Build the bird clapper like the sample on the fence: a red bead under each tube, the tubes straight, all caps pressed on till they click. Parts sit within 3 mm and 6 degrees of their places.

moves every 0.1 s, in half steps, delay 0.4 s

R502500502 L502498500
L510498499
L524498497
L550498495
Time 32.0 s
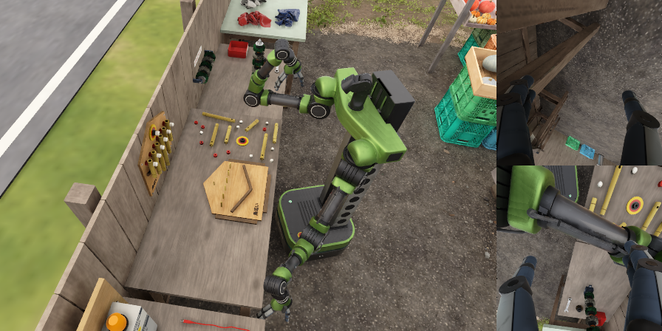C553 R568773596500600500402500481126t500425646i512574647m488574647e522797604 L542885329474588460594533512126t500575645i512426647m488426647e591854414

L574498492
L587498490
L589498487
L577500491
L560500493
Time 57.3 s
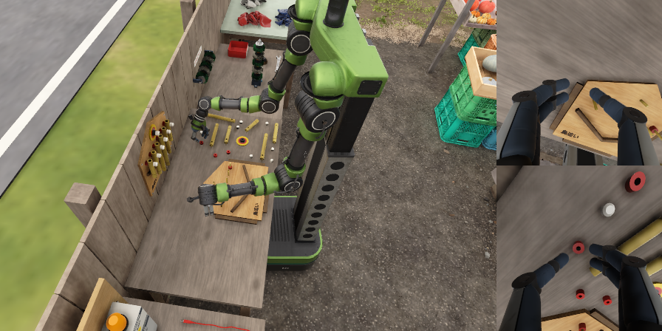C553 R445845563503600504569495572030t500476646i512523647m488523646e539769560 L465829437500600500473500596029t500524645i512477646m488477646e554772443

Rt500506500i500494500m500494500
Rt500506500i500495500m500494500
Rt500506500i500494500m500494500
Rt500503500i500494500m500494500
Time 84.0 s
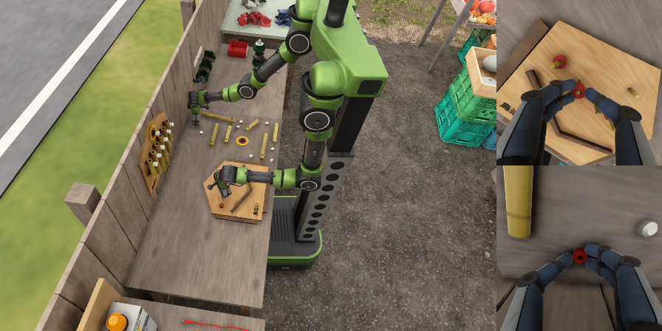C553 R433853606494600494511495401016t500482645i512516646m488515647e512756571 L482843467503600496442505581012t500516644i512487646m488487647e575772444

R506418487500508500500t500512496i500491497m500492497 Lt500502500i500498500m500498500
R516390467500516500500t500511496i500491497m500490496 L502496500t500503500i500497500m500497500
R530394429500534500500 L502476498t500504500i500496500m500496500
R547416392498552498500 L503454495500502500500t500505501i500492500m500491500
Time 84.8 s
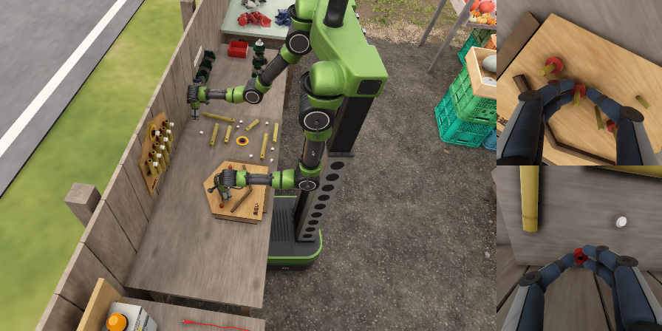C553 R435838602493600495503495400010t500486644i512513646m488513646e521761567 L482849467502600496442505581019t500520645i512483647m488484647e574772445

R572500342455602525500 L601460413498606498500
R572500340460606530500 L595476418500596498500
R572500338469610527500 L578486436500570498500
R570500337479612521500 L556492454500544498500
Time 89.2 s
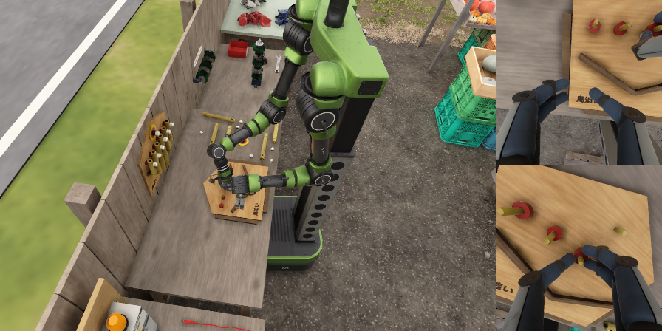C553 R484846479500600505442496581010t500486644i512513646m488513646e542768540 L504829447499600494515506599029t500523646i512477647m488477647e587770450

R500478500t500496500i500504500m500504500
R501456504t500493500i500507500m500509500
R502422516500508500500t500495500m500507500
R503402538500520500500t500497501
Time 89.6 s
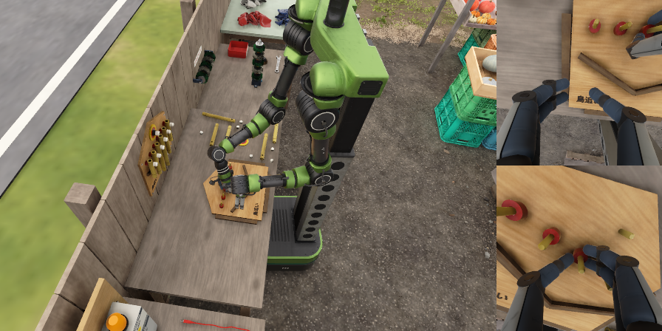C553 R484849479499600505442496581014t500483645i512515646m488514647e541768539 L504829447499600494515506599029t500523646i512477647m488477647e587770450

R503412580502542502500
R503440623502562502500i500501500
R504472653504582501500
R504488667506596501500
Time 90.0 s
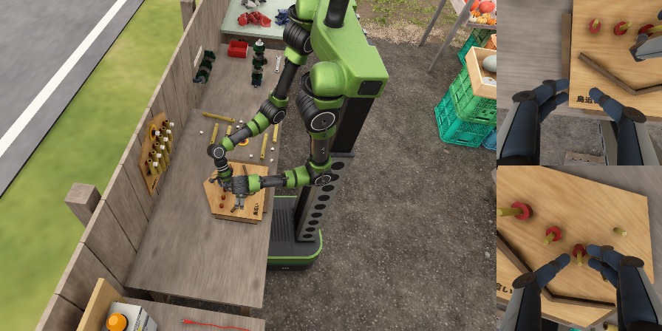C553 R484844479499600505442496581026t500477645i512520646m488521647e542769541 L504829447499600494515506599029t500523646i512477647m488477647e587770450

R504496669506606501500
R504498669508614501500
R504500669508620501500
R504500669508624499500
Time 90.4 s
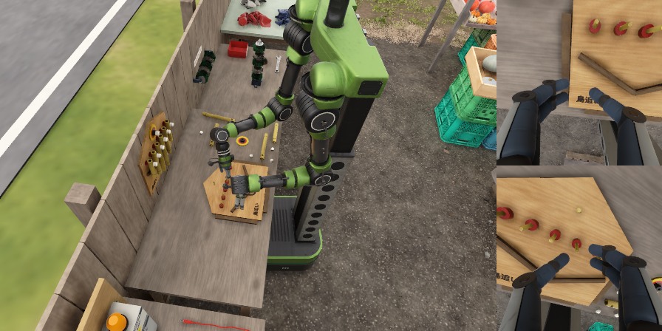C553 R484832495500600505468495595029t500476646i512522646m488523647e554772551 L504829447499600494515506599029t500523646i512477647m488477647e587770450

R504500669508624499500
R502500669508624497500
R502500669508620497500
R500502670508616497500
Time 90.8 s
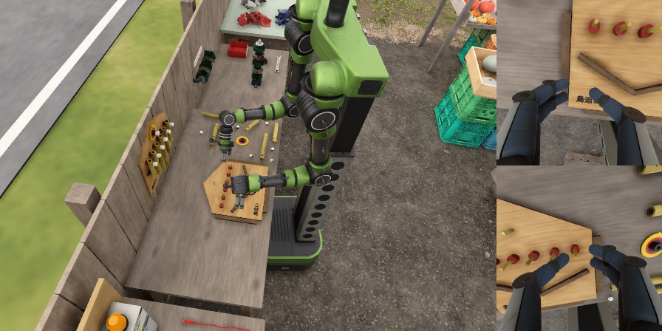C553 R484832522504600507527492596029t500476646i512522646m488523647e570772558 L504829447499600494515506599029t500523646i512477647m488477647e586770450

R502512669507606495500
R501522663505596495500
R502542639505580495500
R503558609504562497500
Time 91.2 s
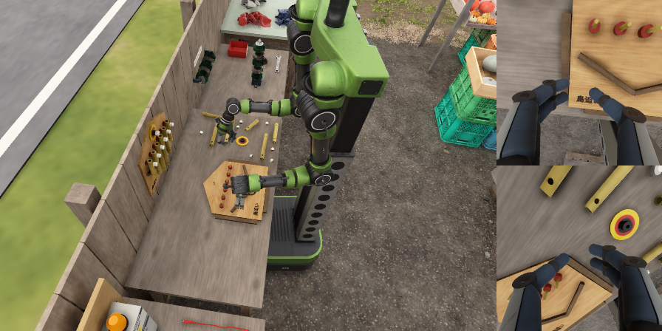C553 R484832549511599505581488557029t500476646i512522646m488523647e579771556 L504829447499600494515506599029t500523646i512477647m488477647e586770450

R504562570504542497500
R504554540504526499500
R502536516
R501518506502506500500
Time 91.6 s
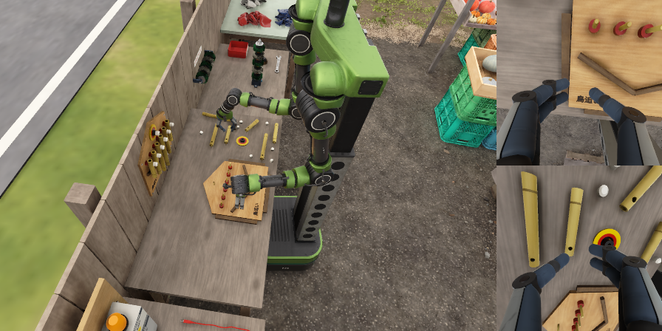C553 R484835574515599499599485505029t500476646i512522646m488523647e576772553 L504829447499600494515506599029t500523646i512477647m488477647e586770450

hold
hold
hold
R500514502
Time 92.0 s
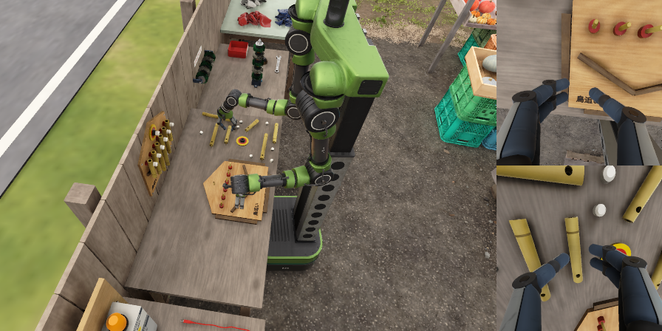C553 R485844583516599497598484486029t500476646i512522646m488523647e573772553 L504829447499600494515506599029t500523646i512477647m488477647e587770450

R498528502500500502500
R498536502
R498536502t500505500i500497501m500496500
R500528502i500496501m500495500
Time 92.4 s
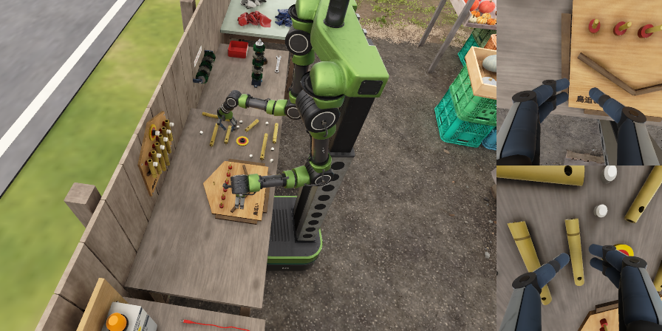C553 R484845584516599498598484485029t500476646i512522646m488523647e573772553 L504829447499600494515506599029t500523646i512477647m488477647e587770450

R502520500t500506500i500496500m500495500
R502510500i500495500m500495500
Rt500504499i500497499m500498499
Rt500508497i500494498m500495498
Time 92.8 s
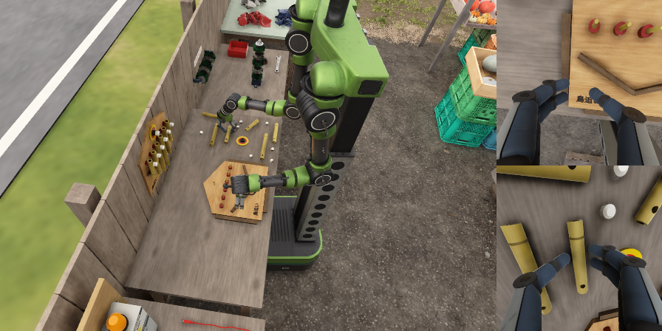C553 R484850584516599498598484485026t500479646i512521647m488522647e571772553 L504829447499600494515506599029t500523646i512477647m488477647e587770450

Rt500511495i500492497m500492497
Rt500509497m500493498
R502496500
R502478500t500509497i500492498m500492498
R502454498500496500500
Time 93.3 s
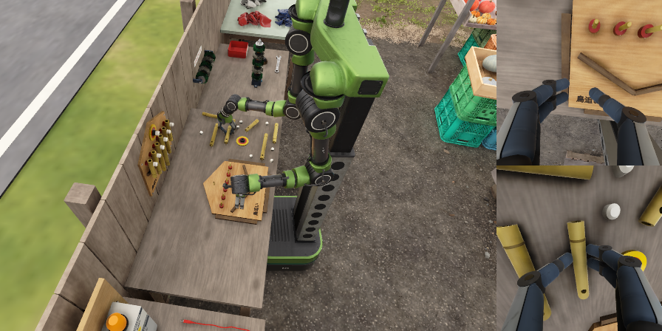C553 R484852584515599498598484485018t500483645i512518647m488518646e571772554 L504829447499600494515506599029t500523646i512477647m488477647e586770450

R505424489500478500500
R509404477500456500500
R515408462500426500500t500508497i500493497m500494498
R517426447500404500500t500507498i500494498
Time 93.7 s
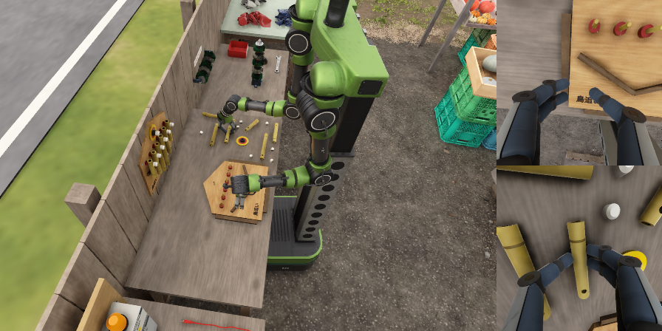C553 R484851584515599498598484485017t500484645i512517646m488518646e571772553 L504829447499600494515506599029t500523646i512477647m488477647e586770450

R519452437500388500500
R519470435500382500500m500495498
R521484434500380500500
R521494436498380498500t500507497
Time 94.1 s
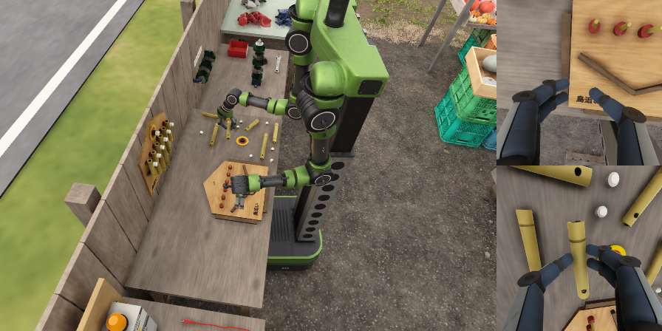C553 R485838581516599501599484504016t500484645i512517647m488517646e575772552 L504829447499600494515506599029t500523646i512477647m488477647e586770450

R520498439498378498500
R518500443498378498500
R518500445498378500500m500494498
R518500445500380500500t500508497i500493498m500493498
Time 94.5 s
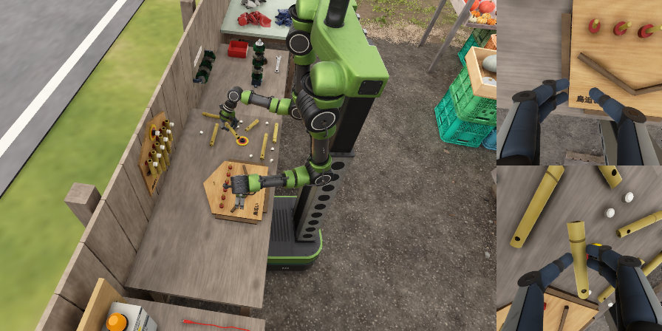C553 R488832571512599511577484561017t500483645i512517646m488518646e578771552 L504829447499600494515506599029t500523646i512477647m488477647e586770450

R520500445508382501500t500509497i500492497
R521500447517384504500
R521500449526384510500
R521500450526386514500
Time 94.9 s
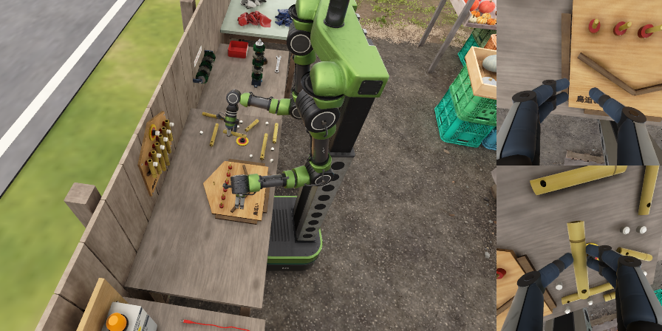C553 R491832562503599517521483596017t500483645i512517646m488518646e577771554 L504829447499600494515506599029t500523646i512477647m488477647e586770450

R521500450523384519500
R521498450517384518500
R521500450510382515500
R519498451506382513500
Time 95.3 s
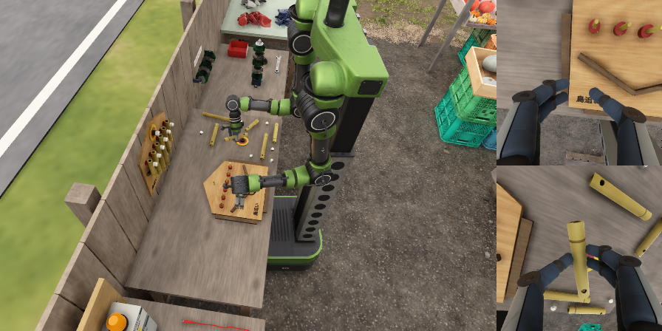C553 R493832554489597522459475588016t500484645i512517646m488517646e579771556 L504829447499600494515506599029t500523646i512477647m488477647e587770450

R519500451501380508500
R519500451499380504500
R517500449498380502500
R517500447500380500500
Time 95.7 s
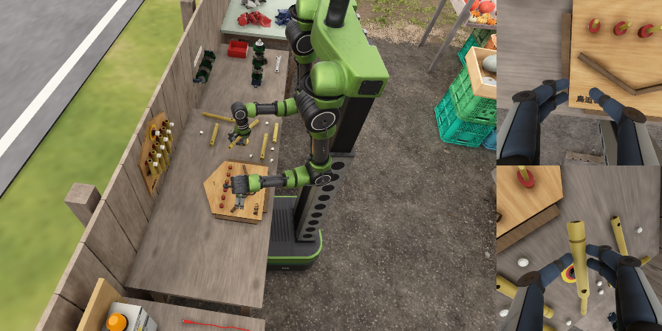C553 R496832545465592518418461543016t500484645i512517646m488517646e585770561 L504829447499600494515506599029t500523646i512477647m488477647e586770450

R518498443500378500500
R520498439502378500500
R519500433504380497500
R520502428509384495500
